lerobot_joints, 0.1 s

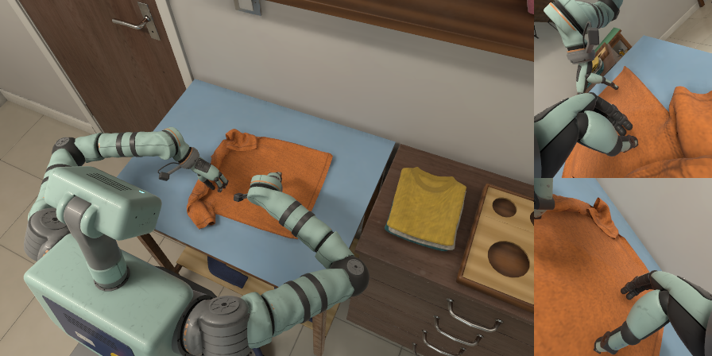R joints 68 51 -54 117 70 -95 89, 534 -100 33, 0 0 -100, 97 25 0, 70, tips 13 -2 105, 18 80 105, 4 80 105. L joints 71 58 -55 113 105 -63 2, 473 59 53, 1 -9 -100, -17 98 -9, 10, tips 12 -28 105, 17 -50 105, 3 -51 105. Torso joints 159. Base. Camera -14 -481 1125, 45 32 -83, 46 -88 -10
{"right_j1.pos": 67.8, "right_j2.pos": 50.9, "right_j3.pos": -53.8, "right_j4.pos": 116.5, "right_j5.pos": 70.4, "right_j6.pos": -94.9, "right_j7.pos": 88.9, "right_grip.pos": 87, "right_thumb_x.pos": 12.8, "right_thumb_y.pos": -2.5, "right_thumb_z.pos": 104.6, "right_index_x.pos": 17.7, "right_index_y.pos": 80.4, "right_index_z.pos": 105.3, "right_middle_x.pos": 3.5, "right_middle_y.pos": 80.5, "right_middle_z.pos": 105.1, "left_j1.pos": 70.6, "left_j2.pos": 57.6, "left_j3.pos": -55.4, "left_j4.pos": 113.5, "left_j5.pos": 105.2, "left_j6.pos": -62.6, "left_j7.pos": 1.6, "left_grip.pos": 12, "left_thumb_x.pos": 12.4, "left_thumb_y.pos": -28.1, "left_thumb_z.pos": 104.8, "left_index_x.pos": 17.3, "left_index_y.pos": -50.3, "left_index_z.pos": 105.3, "left_middle_x.pos": 3.4, "left_middle_y.pos": -51.1, "left_middle_z.pos": 105.5, "t1.pos": 159.5, "forward.pos": 0.0, "left.pos": 0.0, "turn_left.pos": 0.0}

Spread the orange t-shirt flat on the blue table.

{"right_j1.pos": 67.4, "right_j2.pos": 50.9, "right_j3.pos": -53.9, "right_j4.pos": 116.4, "right_j5.pos": 69.8, "right_j6.pos": -94.5, "right_j7.pos": 88.5, "right_grip.pos": 87, "right_thumb_x.pos": 12.9, "right_thumb_y.pos": -2.6, "right_thumb_z.pos": 104.6, "right_index_x.pos": 17.6, "right_index_y.pos": 80.7, "right_index_z.pos": 105.3, "right_middle_x.pos": 3.6, "right_middle_y.pos": 80.5, "right_middle_z.pos": 104.9, "left_j1.pos": 70.6, "left_j2.pos": 57.5, "left_j3.pos": -55.5, "left_j4.pos": 113.4, "left_j5.pos": 105.1, "left_j6.pos": -62.6, "left_j7.pos": 1.6, "left_grip.pos": 12, "left_thumb_x.pos": 12.4, "left_thumb_y.pos": -27.9, "left_thumb_z.pos": 104.8, "left_index_x.pos": 17.3, "left_index_y.pos": -50.5, "left_index_z.pos": 105.4, "left_middle_x.pos": 3.4, "left_middle_y.pos": -50.6, "left_middle_z.pos": 105.7, "t1.pos": 159.5, "forward.pos": 0.0, "left.pos": -0.2, "turn_left.pos": 0.0}
